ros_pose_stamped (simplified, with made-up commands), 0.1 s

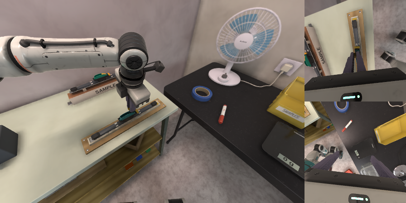R 342 -487 300, 0 0 -100, 0 -100 0, 128. L 463 64 85, 23 16 -96, -80 -53 -28, 10. Base. Camera 150 -4 439, 69 -4 -72, -5 -100 0
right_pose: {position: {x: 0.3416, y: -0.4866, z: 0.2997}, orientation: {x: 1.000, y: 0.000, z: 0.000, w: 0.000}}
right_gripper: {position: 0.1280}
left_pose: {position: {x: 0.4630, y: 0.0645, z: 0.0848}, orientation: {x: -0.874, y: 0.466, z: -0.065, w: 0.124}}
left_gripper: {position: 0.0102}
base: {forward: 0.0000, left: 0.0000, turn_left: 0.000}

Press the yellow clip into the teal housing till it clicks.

right_pose: {position: {x: 0.3415, y: -0.4866, z: 0.2998}, orientation: {x: 1.000, y: 0.000, z: 0.000, w: 0.000}}
left_pose: {position: {x: 0.4631, y: 0.0644, z: 0.0841}, orientation: {x: -0.874, y: 0.466, z: -0.064, w: 0.124}}
left_gripper: {position: 0.0068}
base: {forward: -0.0001, left: 0.0000, turn_left: 0.000}
